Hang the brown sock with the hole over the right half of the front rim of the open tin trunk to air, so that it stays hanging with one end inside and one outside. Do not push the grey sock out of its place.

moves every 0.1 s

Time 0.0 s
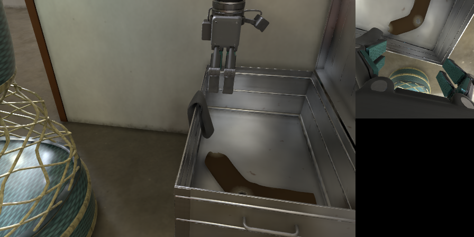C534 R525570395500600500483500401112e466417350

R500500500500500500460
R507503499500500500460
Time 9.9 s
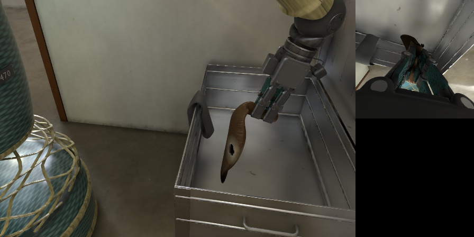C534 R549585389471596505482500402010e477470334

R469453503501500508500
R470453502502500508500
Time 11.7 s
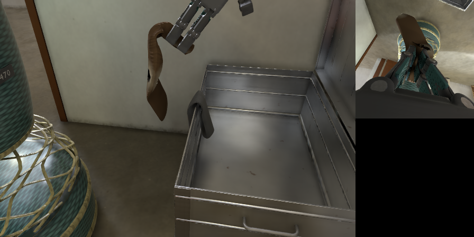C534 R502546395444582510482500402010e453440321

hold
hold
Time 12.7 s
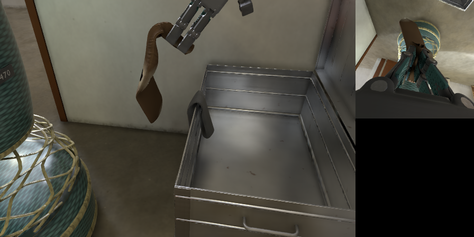C534 R502546395444582510482500402010e453440321

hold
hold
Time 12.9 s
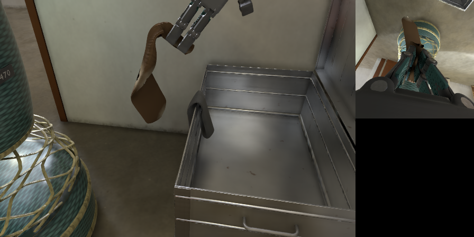C534 R502546395444582510482500402010e453440321

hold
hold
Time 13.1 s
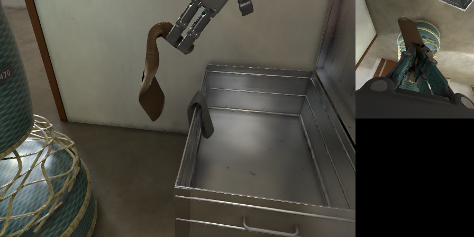C534 R502546395444582510482500402010e453440321

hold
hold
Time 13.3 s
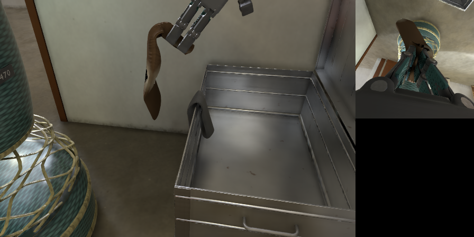C534 R502546395444582510482500402010e453440321

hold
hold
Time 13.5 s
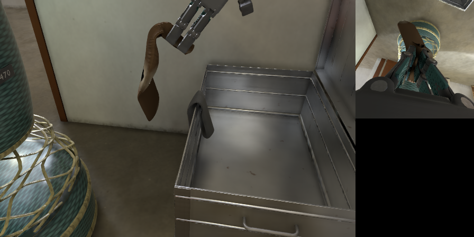C534 R502546395444582510482500402010e453440321

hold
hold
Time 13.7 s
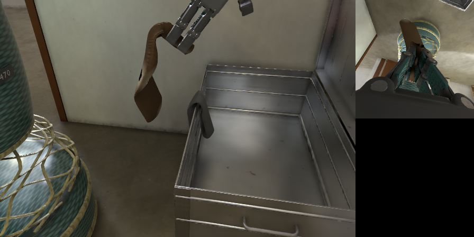C534 R502546395444582510482500402010e453440321

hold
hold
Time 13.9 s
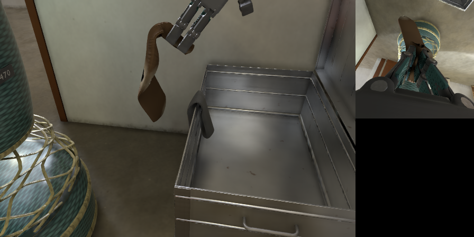C534 R502546395444582510482500402010e453440321

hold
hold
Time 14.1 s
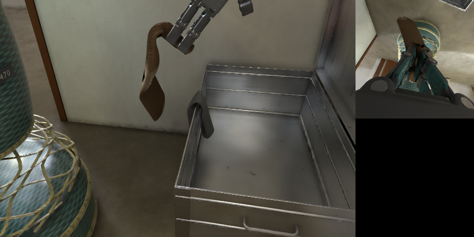C534 R502546395444582510482500402010e453440321

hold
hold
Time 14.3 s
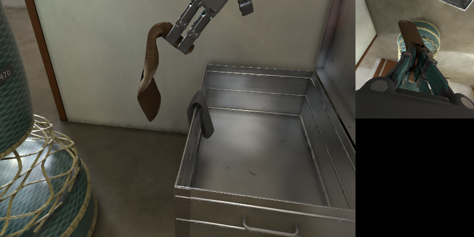C534 R502546395444582510482500402010e453440321

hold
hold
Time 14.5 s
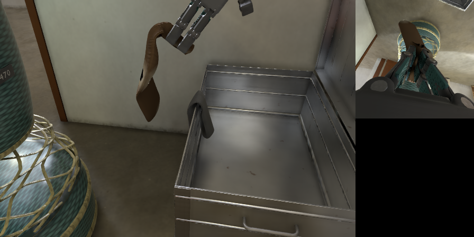C534 R502546395444582510482500402010e453440321

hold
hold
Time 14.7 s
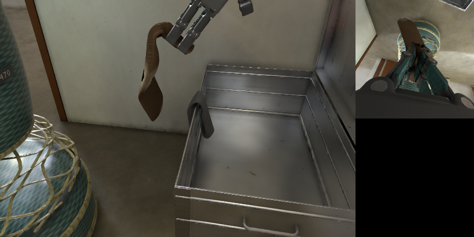C534 R502546395444582510482500402010e453440321

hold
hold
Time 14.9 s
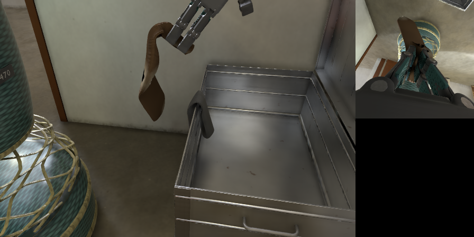C534 R502546395444582510482500402010e453440321

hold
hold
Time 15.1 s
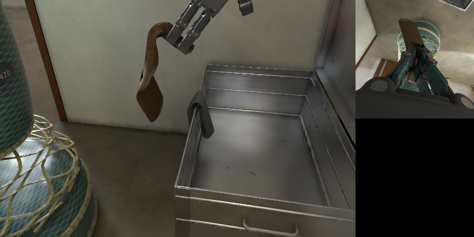C534 R502546395444582510482500402010e453440321

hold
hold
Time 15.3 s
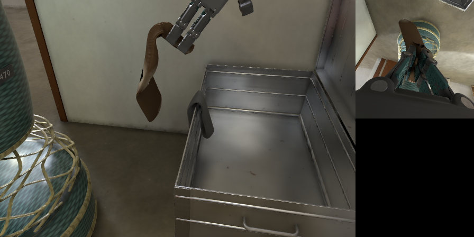C534 R502546395444582510482500402010e453440321

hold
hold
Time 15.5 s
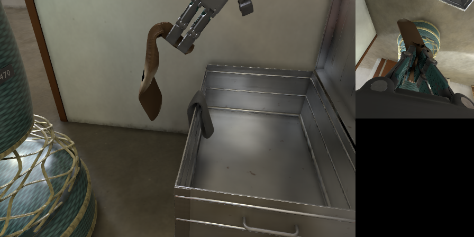C534 R502546395444582510482500402010e453440321

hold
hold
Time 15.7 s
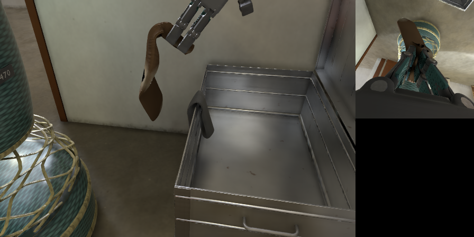C534 R502546395444582510482500402010e453440321

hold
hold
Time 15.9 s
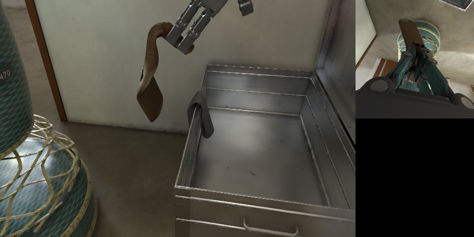C534 R502546395444582510482500402010e453440321

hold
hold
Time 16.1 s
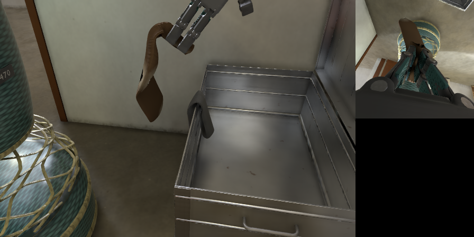C534 R502546395444582510482500402010e453440321

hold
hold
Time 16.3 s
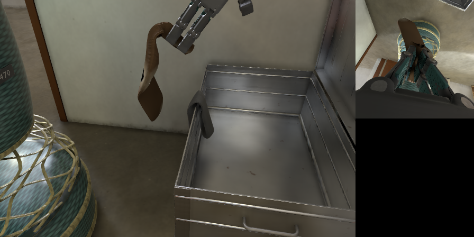C534 R502546395444582510482500402010e453440321

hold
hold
R500512500501500502500
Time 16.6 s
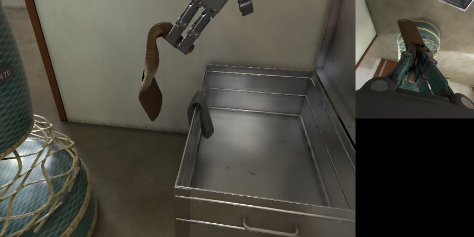C534 R502546395444582510482500402010e453440321

R501526500501500503500e516516498
R504540499501500504500e523525499
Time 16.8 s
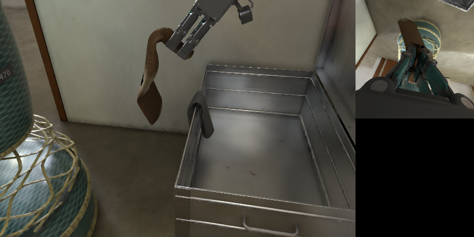C534 R502552395442581510482500402010e456444321

R506546499501500505500e528531501
R510550498501501506500e530536503
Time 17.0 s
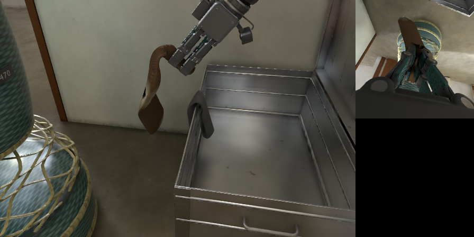C534 R503562394439578511482500402010e462450321

R513551498501501505500e531538504
R517550497501500505500e530541505
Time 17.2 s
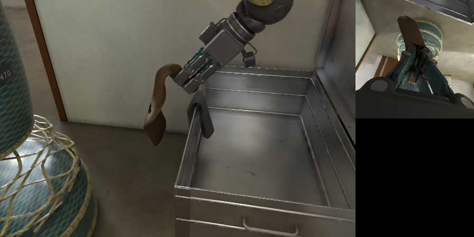C534 R506573394436575512482500402010e469459322

R520549496501500505500e529544506
R523548495501500505500e528548505
